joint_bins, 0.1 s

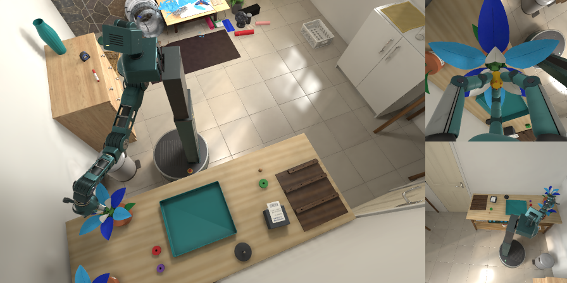R joints -73 73 46 -18 -83 -155, 304 606 330, 0 0 -100, -72 -70 0, 17, tips 0 -16 151, 15 9 151, -15 9 151. Torso joints 683. Base. Camera -257 805 1478, -2 -40 -92, -100 8 -1

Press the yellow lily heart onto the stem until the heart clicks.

127 125 123 127 135 130 4 128 128 128 128 128 128 128 128 128 128 128 128 128
